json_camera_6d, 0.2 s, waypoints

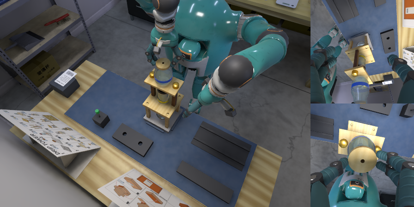R 30 -153 701, 0 53 85, -96 -25 16, 51, tips 0 -34 145, 12 34 146, -12 34 146. L 150 9 640, -12 34 93, -83 48 -28, 100, tips 0 59 146, 12 -58 147, -12 -58 147. Base. Camera 943, -3 -53 -85
{"right": {"position": [0.030, -0.153, 0.701], "rotation": [-0.296, 0.812, -0.503, -0.955, -0.249, 0.160], "gripper": 0.051, "thumb": [0.000, -0.034, 0.145], "index": [0.012, 0.034, 0.146], "middle": [-0.012, 0.034, 0.146]}, "left": {"position": [0.150, 0.009, 0.640], "rotation": [0.548, 0.806, -0.223, -0.828, 0.485, -0.282], "gripper": 0.100, "thumb": [0.000, 0.059, 0.146], "index": [0.012, -0.058, 0.147], "middle": [-0.012, -0.058, 0.147]}, "base": [0.000, 0.000, 0.000]}

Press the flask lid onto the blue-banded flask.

{"right": {"position": [0.005, -0.168, 0.682], "rotation": [-0.297, 0.805, -0.514, -0.955, -0.249, 0.161], "gripper": 0.064, "thumb": [0.000, -0.041, 0.145], "index": [0.012, 0.041, 0.146], "middle": [-0.012, 0.041, 0.146]}, "left": {"position": [0.149, 0.008, 0.639], "rotation": [0.549, 0.805, -0.224, -0.827, 0.485, -0.284], "gripper": 0.100, "thumb": [0.000, 0.059, 0.146], "index": [0.012, -0.057, 0.147], "middle": [-0.012, -0.058, 0.147]}, "base": [0.000, 0.000, 0.000]}
